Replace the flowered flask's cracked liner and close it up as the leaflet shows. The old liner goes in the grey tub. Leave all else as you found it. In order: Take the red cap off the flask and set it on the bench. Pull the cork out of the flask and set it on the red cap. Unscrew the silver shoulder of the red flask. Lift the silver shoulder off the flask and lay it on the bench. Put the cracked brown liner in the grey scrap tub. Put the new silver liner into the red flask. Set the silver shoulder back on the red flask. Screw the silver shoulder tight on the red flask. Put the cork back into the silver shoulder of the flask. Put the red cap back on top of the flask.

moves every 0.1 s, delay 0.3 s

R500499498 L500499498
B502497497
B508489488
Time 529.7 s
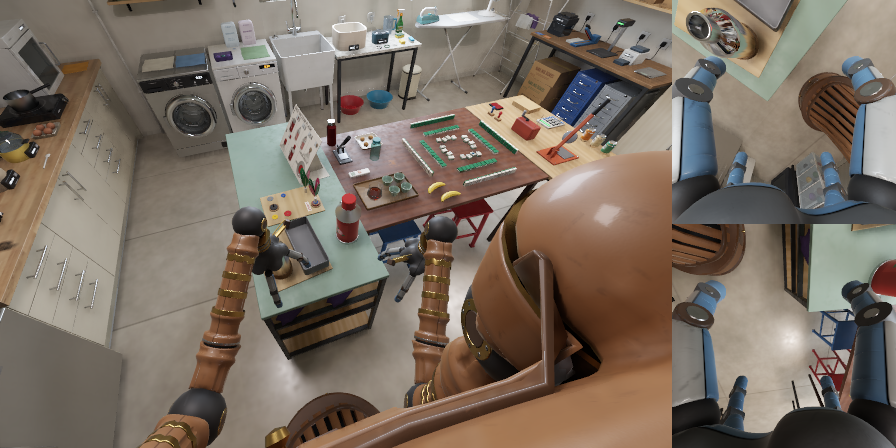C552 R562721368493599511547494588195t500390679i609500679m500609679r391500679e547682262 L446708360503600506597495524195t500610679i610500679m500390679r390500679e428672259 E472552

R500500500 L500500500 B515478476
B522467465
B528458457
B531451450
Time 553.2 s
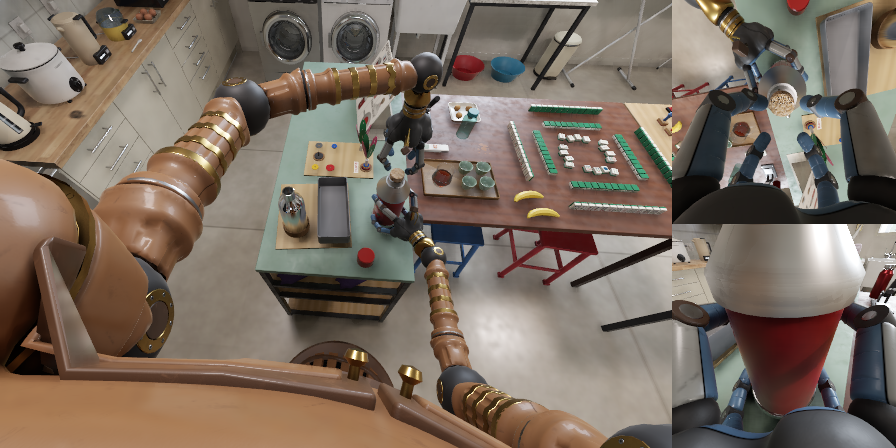C560 R548728405457515589568570521145t500415679i578504679m505581679r419496679e565678246 L548668405500600500414500449068t500544679i544500679m500456678r456500679e449594370 E516559

Rt502516501 L500512498t500496499i495500499m500504499r505500499
Rt502516501 L501521497t500499500i499500500m500499500r501500500
Rt502516501 L501525497501501500500t500498499i497500499m500503499r504500499
Rt502516501 L501523498t500500501i500500501m500500501r499500500
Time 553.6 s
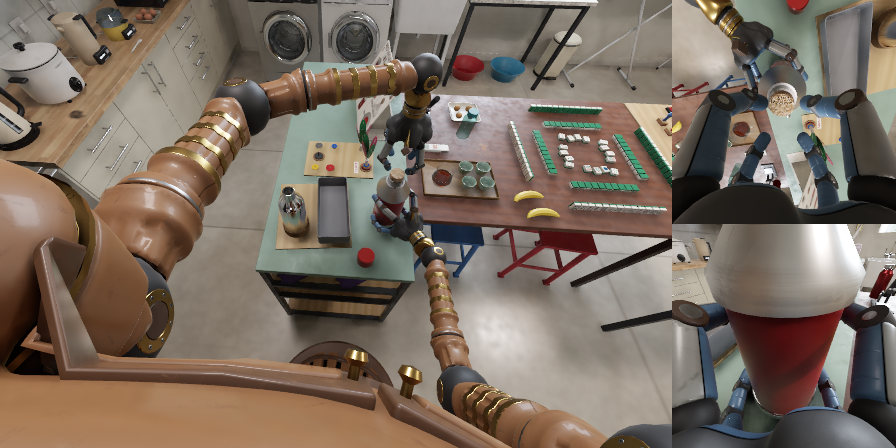C560 R548728405457515589568570521145t500416679i578504679m505581679r419496679e565678246 L548668405500600500414500449068t500544679i544500679m500456678r456500679e450595370 E516559

Rt502516501 L500519498e505508497
Rt502516501 L499514499t500498501i498500501m500501501r502500501e504505498
Rt502516500 L500507499t500492500i492500500m500507501r509500501e504503499
Rt502516500 Lt500487499i487500499m500512500r512500500
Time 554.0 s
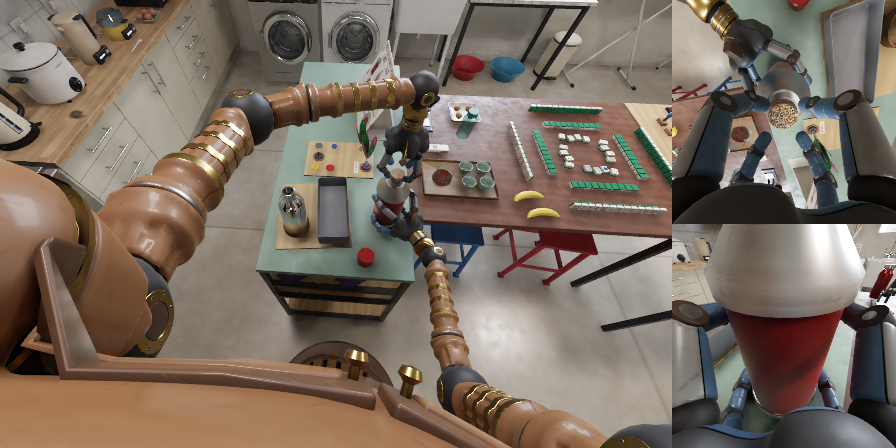C560 R548728405457515589568570521145t500415679i578504679m505580679r419496679e565678246 L549679405500600500413500450063t500541678i541500678m500459678r460500678e451600368 E516559

Rt502516501 Lt500498499i497500499m500502499r502500499
Rt502516501 Lt500494497i491500496m500509496r508500496
Rt502516501 L499499499t500489495i484500492m500516492r516500492
Rt502516501 Lt500484493i477500489m500523489r523500489
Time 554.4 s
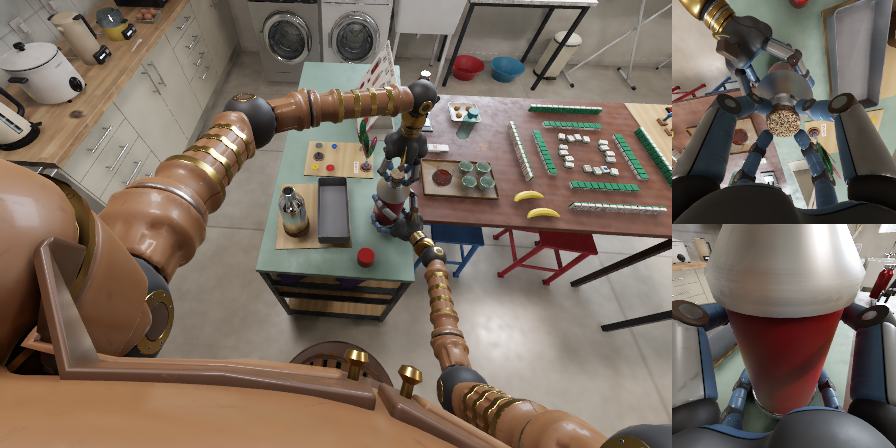C560 R548728405457515589568570521145t500416679i578504679m505581679r419496679e565678246 L549683405500600501413500450050t500533679i534500679m500464680r466500679e451601368 E516559

Rt502516501 Lm500521490r521500490
Rt502516500
Rt502516500 Lm499520491
Rt502516501
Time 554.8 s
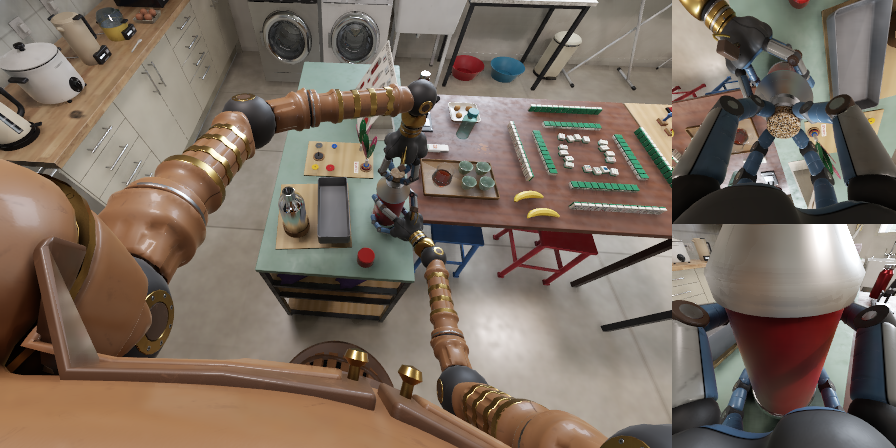C560 R548728405457515589568570521145t500415679i578504679m505580679r419496679e565678246 L549683405500600501413500450042t500530678i531500678m501469677r469500677e451601368 E516559

Rt502516501 L499496499
Rt502516501 L499487499
Rt502516501 L499477498500501500500
Rt502516501 L498468496500504500500
Rt502516501 L496463491500508500500e495483505
Rt502516500 L491462479499513500500e486482505
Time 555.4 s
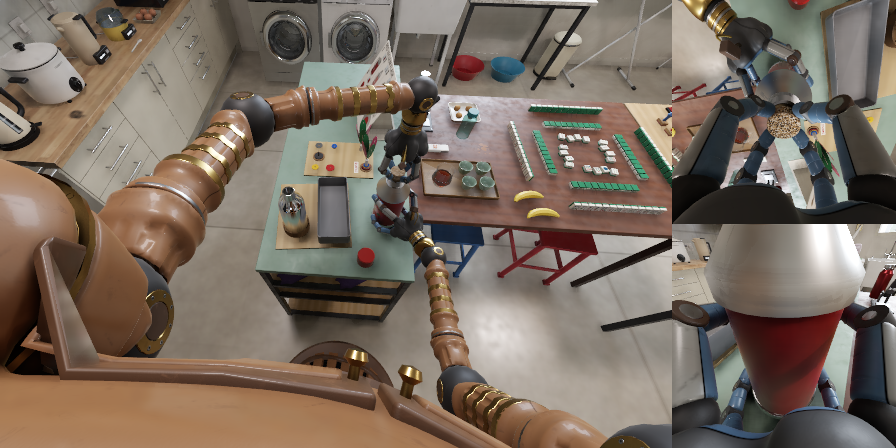C560 R548728405457515589568570521145t500415679i578504679m505580679r419496679e565678246 L549679405500600501413500450042t500530677i531500677m500469677r469500677e451600368 E516559

Rt502516500 L484464468499515500500e479483505
Rt502516501 L479473458500515501500
Rt502516501 L476484452500515501500
Rt502516501 L476495450499514501500e473505497
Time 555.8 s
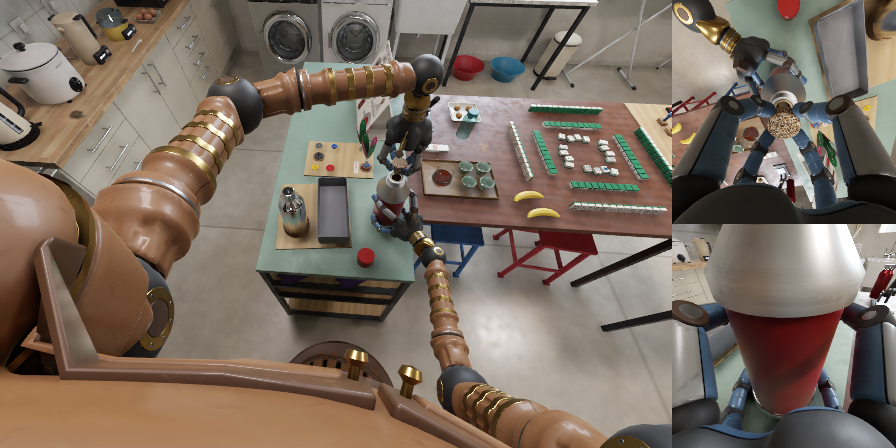C560 R548728405457515589568570521145t500415679i578504679m505580679r419496679e565678246 L546664399501600501407501463042t500530677i531500677m500469677r469500677e446594370 E516559

Rt502516501 L476504451498513501500e476508496
Rt502516501 L478517453498515501500e479512495
Rt502516500 L481530458498516501500e482519493
Rt502516500 L484540466499516501500e486522492
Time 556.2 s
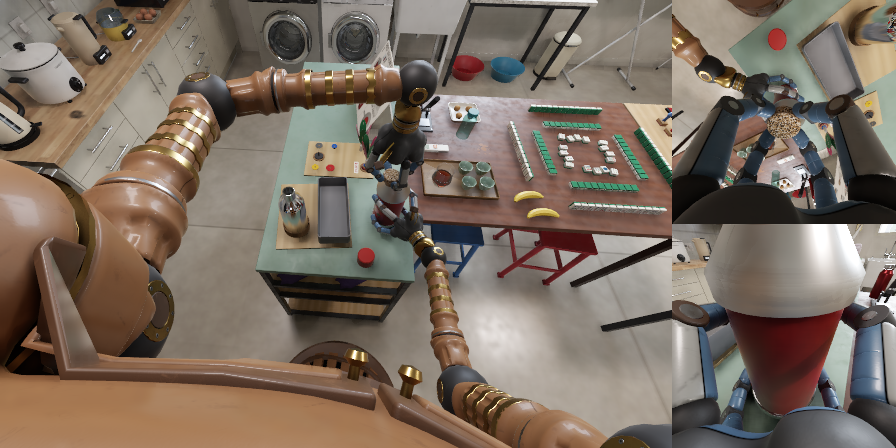C560 R548728405457515589568570521145t500415679i578504679m505581679r419496679e566678246 L537658381501600502402501482042t500530677i531500677m500469677r469500677e433592370 E516559

Rt502516501 L487547474499516500500e490521492
Rt502516501 L491551480499516500500
Rt502516501 L494552485500515500500
Rt502516501 L496553489500514500500
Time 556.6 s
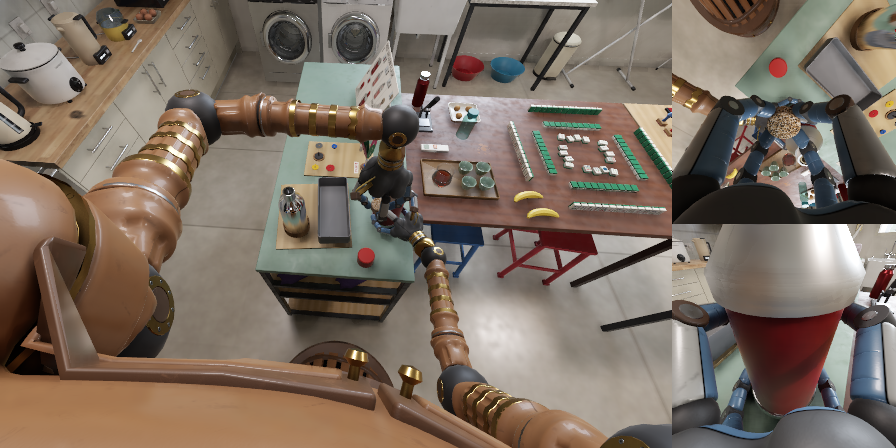C560 R549728405457515589568570521145t500416679i578504679m505581679r419496679e566678246 L528672363500600501400500508042t500530677i531500677m500469677r469500677e425599368 E516559

Rt502516501 L496554491500513500500e502520492
Rt502516501 L497554493500512500500e504518493
Rt502516500 L498553496500512500500m501520491e506519493
Rt502516500 L499550497500511500500e507518493
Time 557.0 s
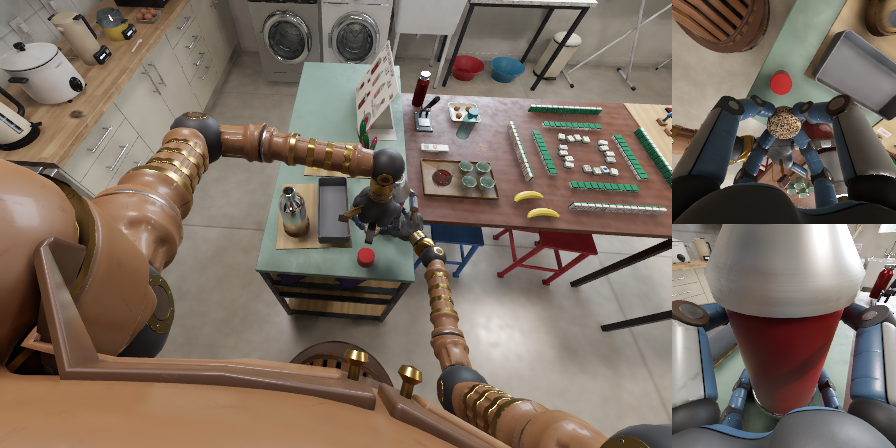C560 R549728405457515589568570521145t500415679i578504679m505580679r419496679e566678246 L525696357500600500405500530042t500530677i531500677m500469677r469500677e423609364 E516559

Rt502516501 L499543498501509499500
Rt502516501 L500533499
Rt502516501 L500524499
Rt502516501 L500514499
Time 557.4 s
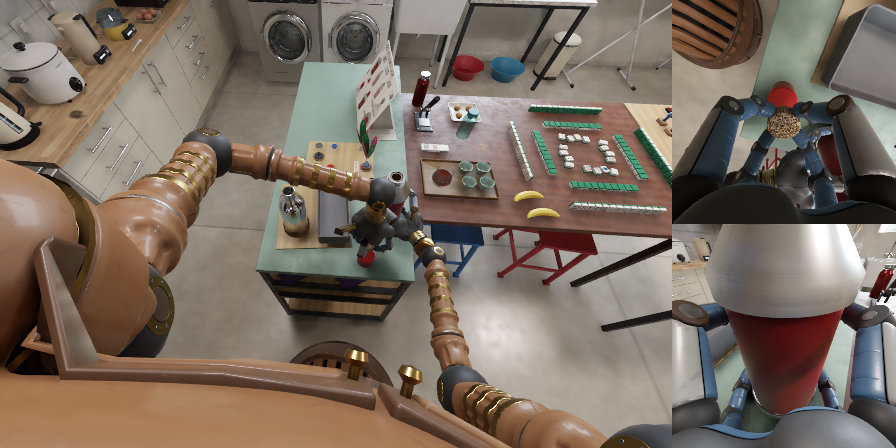C560 R548728405457515589568570521145t500416679i578504679m505581679r419496679e566678246 L525719356499600500411500547042t500530677i531500677m500469677r469500677e425617361 E516559

Rt502516501 L500507499500500500500
Rt502516501 L500503499
Rt502516500
Rt502516500
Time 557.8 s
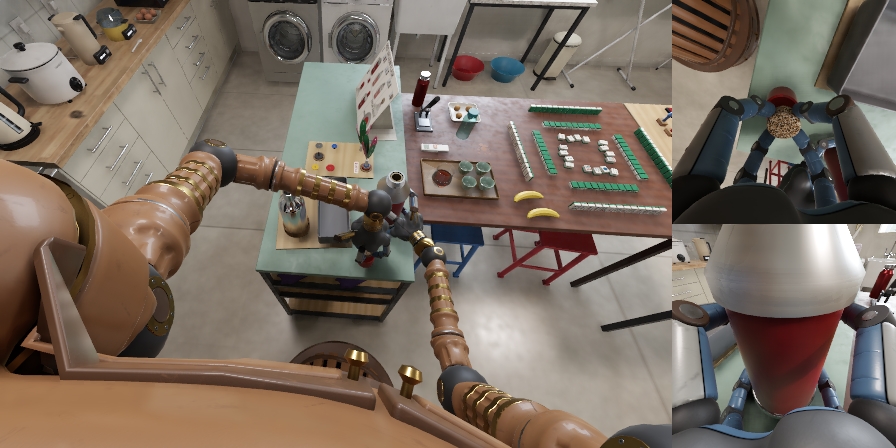C560 R548728405457515589568570521145t500415679i578504679m505580679r419496679e566678246 L525729356500600500413500549042t500530677i531500677m500469677r469500677e427622358 E516559

Rt502516501
Rt502516501 Lt500491496i486500494m500513494r513500494
Rt502516501 Lt500498499i497500499m500503499r503500499
Rt502516501 L500499499t500501500i501500500m500499500r499500500
Rt502516501 Lt500501500i501500500m500499500r499500500
Rt502516501 Lt500502500i501500500m500498500r498500500
Rt502516500 Lt500502500i502500500m500498500r498500500
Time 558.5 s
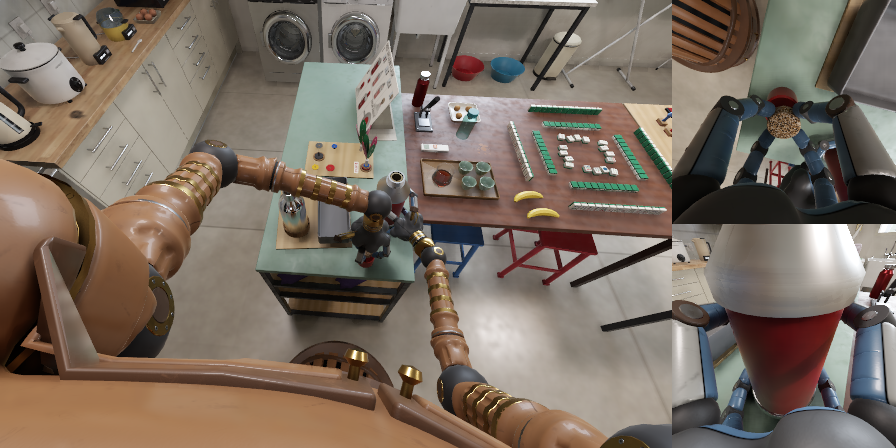C560 R549728405457515589568570521145t500415679i578504679m505580679r419496679e566678246 L525729356500600500413500549043t500531678i531500678m500469678r469500677e427623358 E516559

Rt502516500 L500495499t500503500i503500500m500497500r497500500
Rt502516501 L499484499500501500500t500509500i509500500m500491500r491500500
Rt502516501 L499474499500503500500t500512501i512500501m500488501r488500501
Rt502516501 L500467499500509500500r490500501e499478511
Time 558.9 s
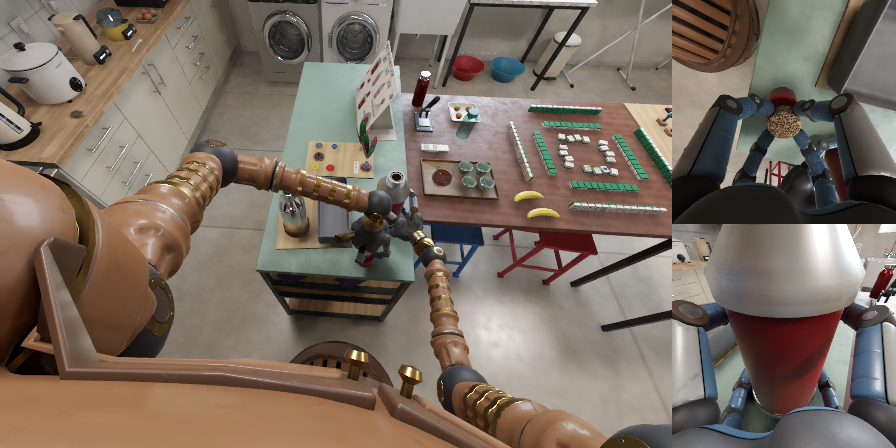C560 R548728405457515589568570521145t500416679i578504679m505580679r419496679e566678246 L525729356500600500413500549049t500534678i534500678m500466678r466500678e427622358 E516559

Rt502516501 L501463500500515500500r494500501e501471514
Rt502516501 L502461502500518500500t500502500i503500500
Rt502516501 L502461502500518500500
Rt502516500 L502462503500518501500
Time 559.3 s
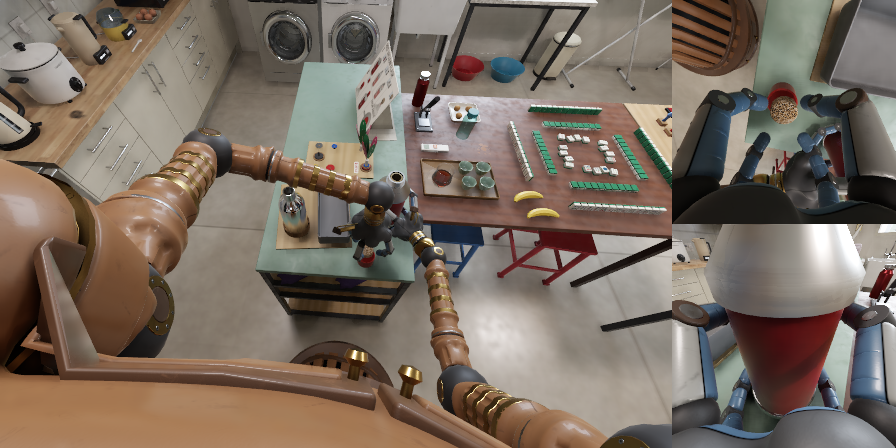C560 R549728405457515589568570521145t500415679i578504679m505580679r419496679e566678246 L525717356500600500418500557071t500546679i545500679m500455679r455500678e426617361 E516559

Rt502516500 L503463505499519501500
Rt502516501 L504465506499519500500
Rt502516501 L505467508500519500500e505471509
Rt502516501 L505469510500518500500
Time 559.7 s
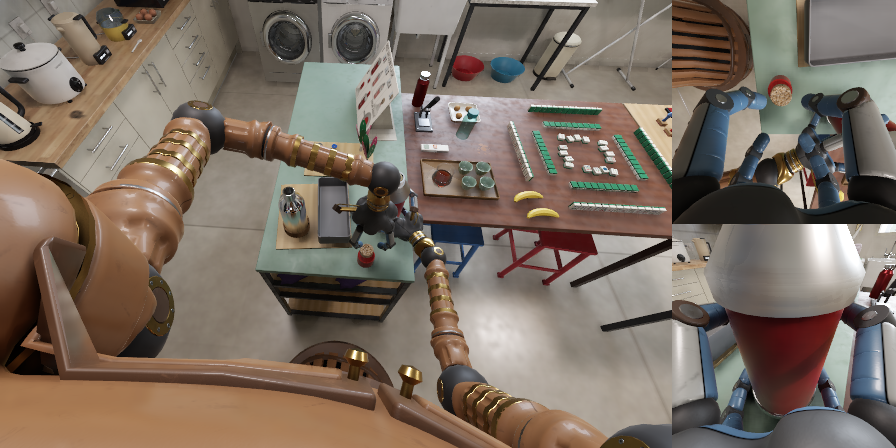C560 R549728405457515589568570521145t500416679i578504679m505580679r419496679e566678246 L525700357500600501437499577074t500547679i547500679m501454679r453500679e425604366 E516559

Rt502516501 L506471511500518500500
Rt502516501 L507474513500518501500
Rt502516501 L508475516500519501500
Rt502516500 L510478519500519500500
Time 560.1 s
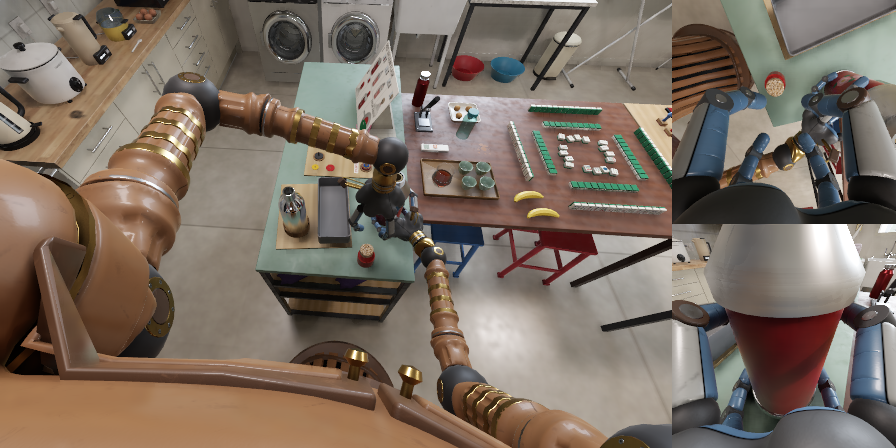C560 R548728405457515589568570521145t500415679i578504679m505580679r419496679e566678246 L527686362501600501461500592074t500547679i547500679m500454679r453500679e427592370 E516559

Rt502516500 L511482522500518500500
Rt502516501 L512487525500518500500e513488503
Rt502516501 L514490528500518500500e516489503
Rt502516501 L517493532500518500500
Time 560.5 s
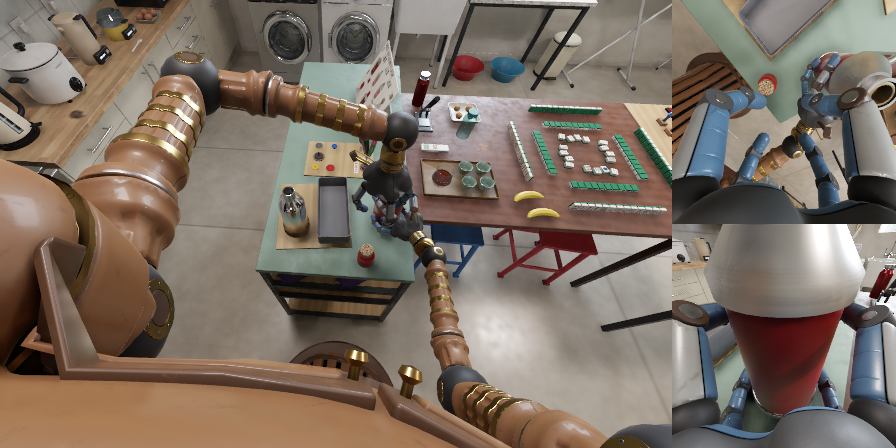C560 R548728405457515589568570521145t500416679i578504679m505580679r419496679e566678246 L531676369500600500489500599074t500547679i547500679m500454679r453500679e429583372 E516559

Rt502516501 L518497535500519500500
Rt502516501 L518499537501519500500
Rt502516501 L518500537501518499500e524500500
Rt502516500 L518499535501517499500e525501499
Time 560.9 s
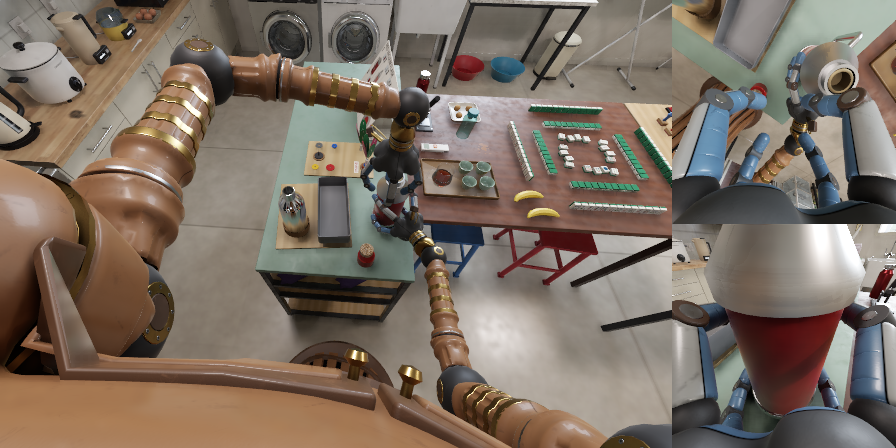C560 R548727405457515589568570521145t500415679i578504679m505581679r419496679e566678246 L538672383500600499518501598074t500547679i547500679m500454679r453500679e436579373 E516559

Rt502516500 L516499532501516499500e525502499
Rt502516501 L512500524501512500500
Rt502516501 L507500515502508500500
Rt502516501 L503499506
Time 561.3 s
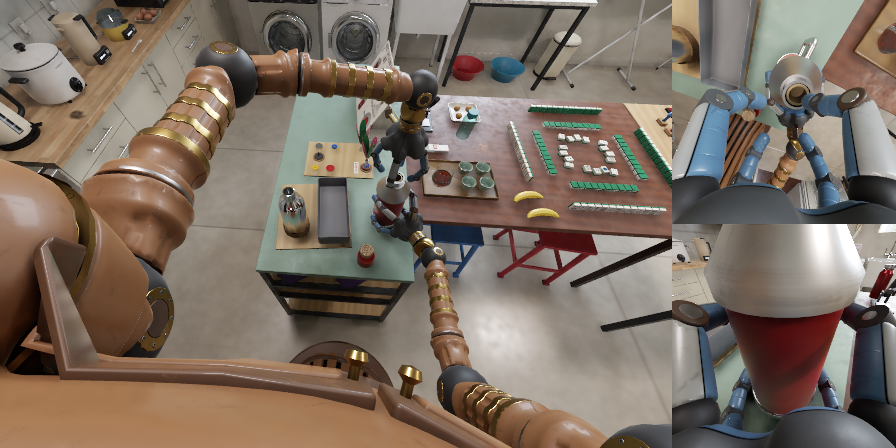C560 R548728405457515589568570521145t500416679i578504679m505581679r419496679e566678246 L546673399500600499544501590074t500547679i547500679m500454679r453500679e446580373 E516559

Rt502516501
Rt502516501
Rt502516501
Rt502516500
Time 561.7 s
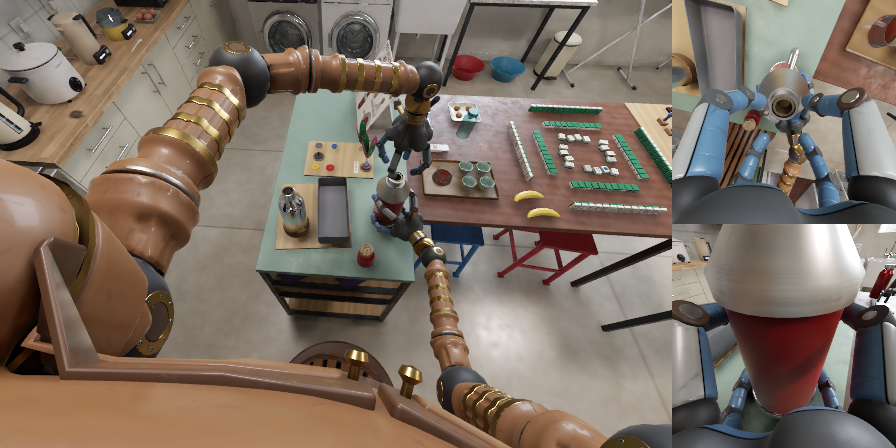C560 R548728405457515589568570521145t500415679i578504679m505580679r419496679e565678246 L549672405500600500553500585074t500547679i547500679m500454679r453500679e452579372 E516559

Rt502516500 Lt500499500i499500500m500501500r501500500
Rt502516501 L500507499t500498499i496500499m500503499r504500499
Rt502516501 L500518499t500499500i499500500m499500500r501500500
Rt502516501 L500525498
Rt502516501 L501525499e508514497
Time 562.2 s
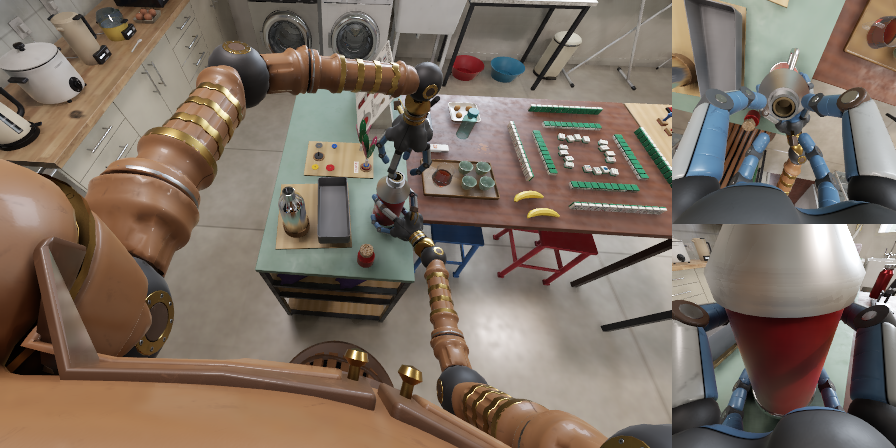C560 R548728405457515589568570521145t500416679i578504679m505580679r419496679e565678246 L549672405500600500553500585073t500547679i547500679m500454679r453500679e452579372 E516559

Rt502516501 L500523499e507512497
Rt502516500 L499518499t500499500i499500500m500501500r501500500e507511498
Rt502516500 L499511499t500494500i494500500m500506500r506500500
Rt502516501 Lt500488500i488500500m500511500r511500500
